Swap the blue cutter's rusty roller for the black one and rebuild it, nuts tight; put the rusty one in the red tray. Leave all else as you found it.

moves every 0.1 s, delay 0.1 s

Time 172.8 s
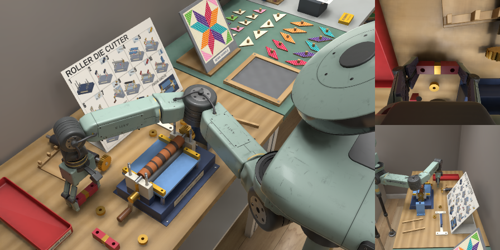C543 R430748440500600500558500581083e513693476

R500508499
hold
hold
Re501494500
Re501483499
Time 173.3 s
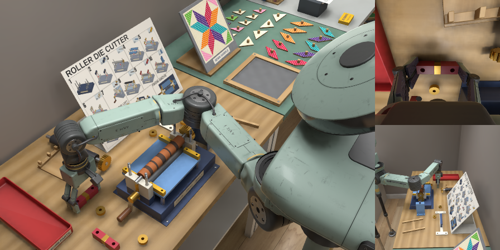C543 R430751440500600500558500581083e513694476

Re500474497
Re502470496
Re502471495
hold
hold
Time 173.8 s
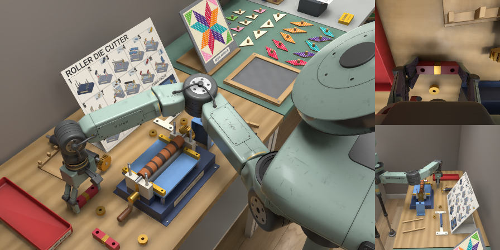C543 R430751440500600500558500581083e513682475

R500500500
hold
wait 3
R500500500500500500511
hold
hold
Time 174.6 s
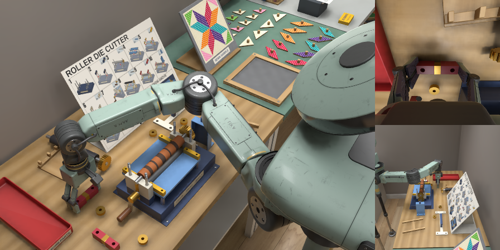C543 R430751440500600500558500581084e513681474

hold
R500496500
R500488500
R501476501500504500500
R504462502500513500500
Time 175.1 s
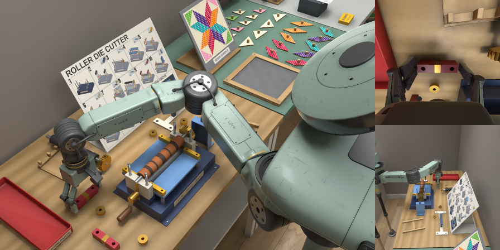C543 R430749440500600500558500581094e513679474

R511454503500522500500
R522452506500529500500e522479504
R533457509500532500500e531484508
R541463511500533499500e538492512
R547470513500534499500e544493512
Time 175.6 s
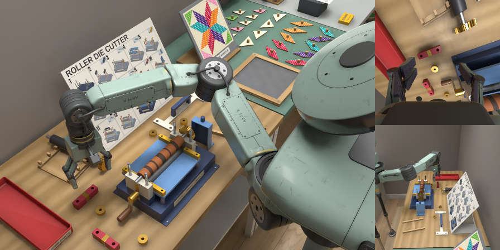C543 R439726443499600500587501550094e524668476

R551477514500534499500e550488509
R554483515499534499500e553495509
R556488515499534499500e554503508
R554495515499533499500e556501503
R554502515500533499500
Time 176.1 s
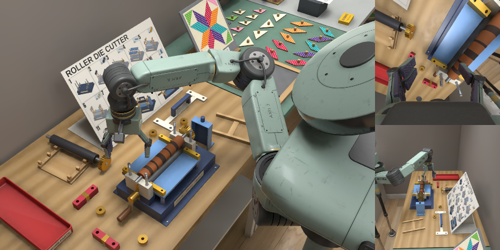C543 R467713451499600500599501488094e551666482

R548510513500530499500
R534519509499523499500
R519523505499515499500
R507519502
R501513500
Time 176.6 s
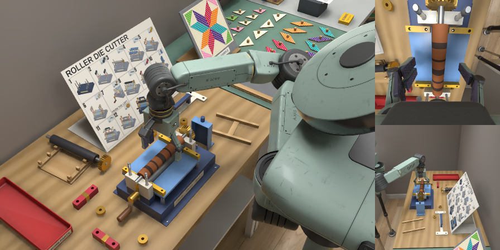C543 R488720458500600500582500443094e575666481

R500506500500500500500
hold
hold
hold
R499500500500500500460
R500500500500500500460
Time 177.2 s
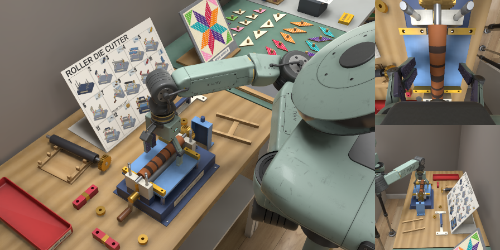C543 R488723458500600500581500442094e576667481

R500500500500500500460
R500500500500500500460
R500500500500500500460
R500500500500500500460
R500500500500500500460
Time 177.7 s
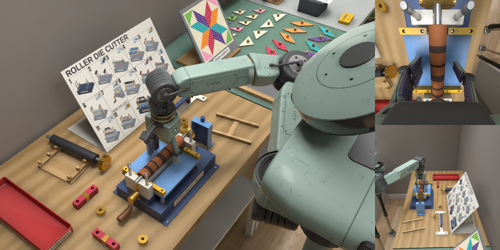C543 R488723458500600500581500442067e576667481

R500500500500500500460
hold
hold
hold
hold
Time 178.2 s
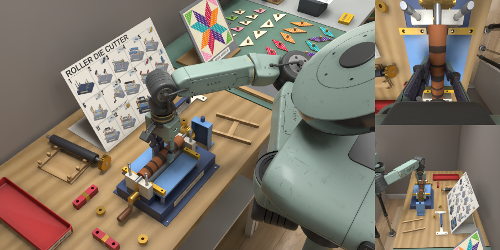C543 R488723458500600500581500442031e576667481

hold
hold
R500496500
R500487500
R500474500
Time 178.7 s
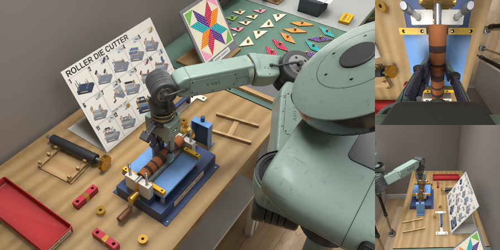C543 R488723458500600500581500442031e576667481

R500463500
R495457498500497500500
R484459495500490500500
R471469491501484500500
R458481488501481500500
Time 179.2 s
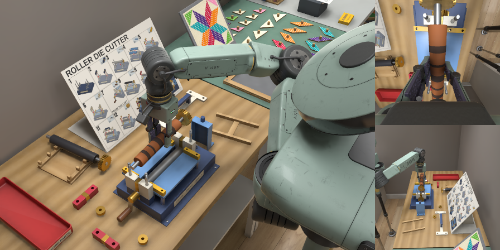C543 R486705457500600500585500447031e572661479

R452492486501480500500
R449498485501480501500
R449502484501480501500
R450505485500480501500
R450508485500480501500
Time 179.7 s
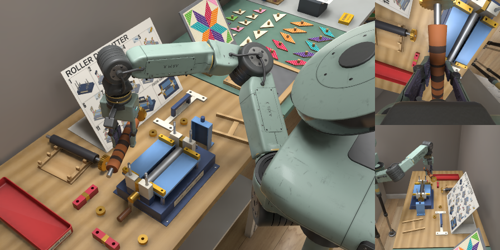C543 R460701449500600501598500483031e543660478

R451509486501480502500
R450511485501480502500
R452512485501481501500
R452513486501480501500
R451515486501479501500
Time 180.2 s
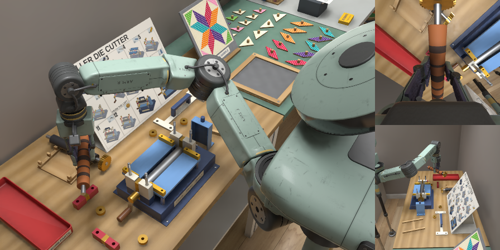C543 R433707440499600501598501521031e516666471

R452516486501480501500
R453518486501481501500
R454519486501481501500
R454522486501480502500
R456525488502480502500
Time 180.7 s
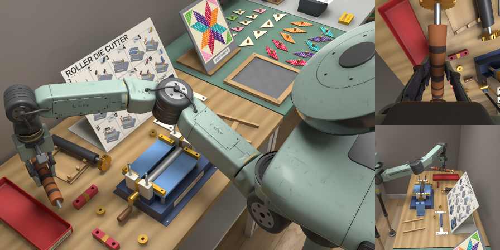C543 R407717431499600501583500556031e493674455

R460528489502480501500
R468528491501483501500
R482524496501489502500
R493516500501494501500
hold
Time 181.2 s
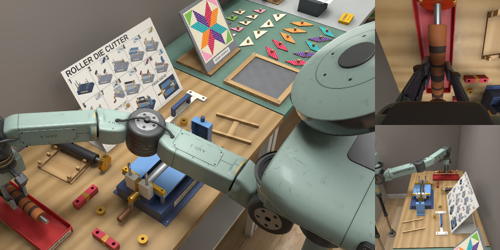C543 R389732425498600502560500580031e479683438

R500499500
hold
hold
hold
R500504500
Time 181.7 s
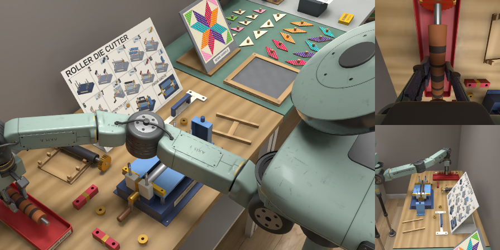C543 R388735425497600502559500581031e478684438

R501510500500500501500
R501514500
R501515500
R501515500
R500514500
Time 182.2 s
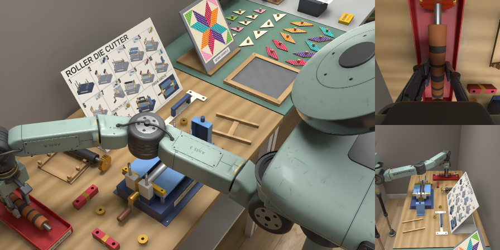C543 R388742425497600502559500581031e479688440

R500512499
R501510499
R501505500
hold
hold
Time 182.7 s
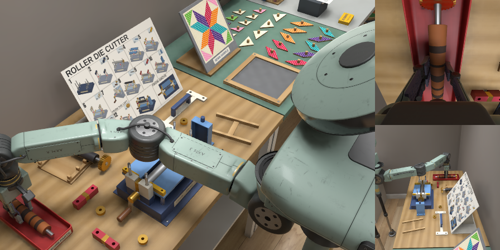C543 R388748425497600502559501581031e479691441

R500498500
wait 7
R500500500500500500519
hold
hold
hold
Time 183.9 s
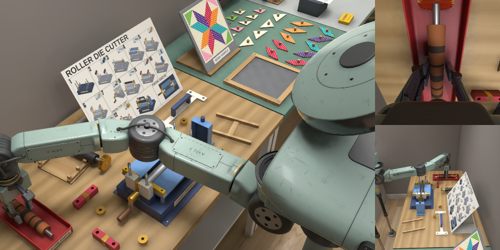C543 R388748425497600502559501581039e479691441

hold
hold
R500498500
R500491500
R500481501
